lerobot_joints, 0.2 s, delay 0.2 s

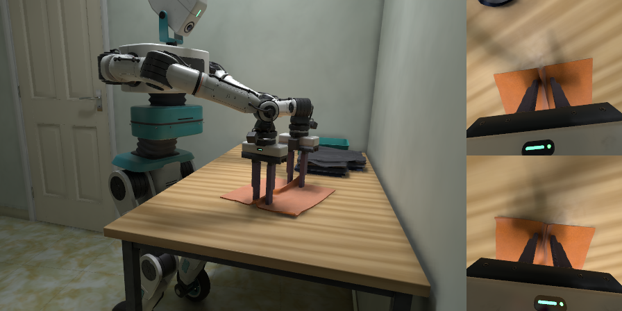R joints 89 15 -111 65 98 -70 -40, 556 -105 796, 0 0 -100, -100 2 0, 33. L joints 63 12 -62 61 56 -95 130, 564 104 796, 0 0 -100, 100 -2 0, 33. Torso joints 344. Base. Camera 997 -857 1120, -58 79 -22, 80 59 2
{"right_j1.pos": 88.6, "right_j2.pos": 15.2, "right_j3.pos": -111.1, "right_j4.pos": 65.1, "right_j5.pos": 98.0, "right_j6.pos": -69.9, "right_j7.pos": -40.0, "right_grip.pos": 26, "left_j1.pos": 63.1, "left_j2.pos": 12.0, "left_j3.pos": -61.6, "left_j4.pos": 61.4, "left_j5.pos": 56.3, "left_j6.pos": -95.0, "left_j7.pos": 130.1, "left_grip.pos": 26, "t1.pos": 344.4, "forward.pos": 0.0, "left.pos": 0.0, "turn_left.pos": 0.0}

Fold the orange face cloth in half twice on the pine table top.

{"right_j1.pos": 88.3, "right_j2.pos": 15.1, "right_j3.pos": -111.2, "right_j4.pos": 64.7, "right_j5.pos": 97.9, "right_j6.pos": -69.6, "right_j7.pos": -40.3, "right_grip.pos": 18, "left_j1.pos": 62.7, "left_j2.pos": 12.1, "left_j3.pos": -61.7, "left_j4.pos": 61.4, "left_j5.pos": 56.2, "left_j6.pos": -94.7, "left_j7.pos": 130.0, "left_grip.pos": 20, "t1.pos": 344.0, "forward.pos": 0.0, "left.pos": 0.0, "turn_left.pos": 0.0}
